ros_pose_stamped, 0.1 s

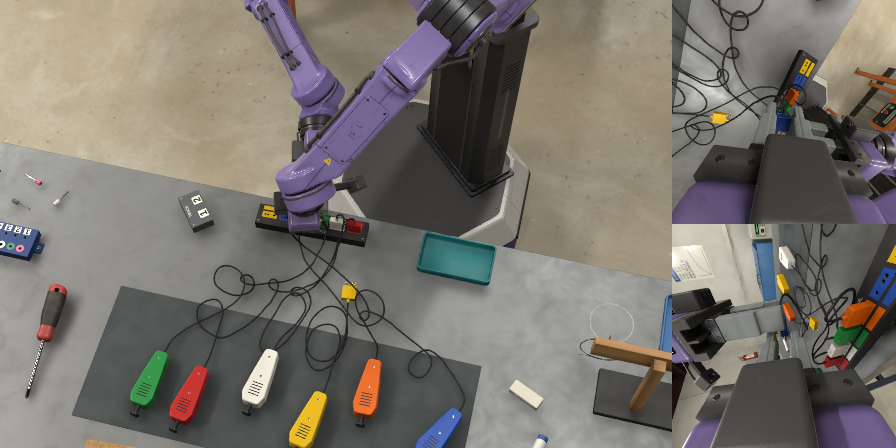R 469 324 112, 49 83 -27, -5 -28 -96, 20. L 507 325 116, -7 -29 -96, -43 -86 29, 24. Camera 908 1184 1755, -24 -43 -87, -86 51 -2
right_pose: {position: {x: 0.4695, y: 0.3243, z: 0.1116}, orientation: {x: -0.779, y: 0.172, z: -0.185, w: 0.574}}
right_gripper: {position: 0.0197}
left_pose: {position: {x: 0.5066, y: 0.3253, z: 0.1159}, orientation: {x: 0.964, y: -0.221, z: -0.001, w: 0.149}}
left_gripper: {position: 0.0238}

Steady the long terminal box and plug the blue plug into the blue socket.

right_pose: {position: {x: 0.4729, y: 0.3302, z: 0.1093}, orientation: {x: -0.779, y: 0.172, z: -0.185, w: 0.575}}
left_pose: {position: {x: 0.5066, y: 0.3251, z: 0.1162}, orientation: {x: 0.964, y: -0.221, z: -0.001, w: 0.149}}
left_gripper: {position: 0.0002}
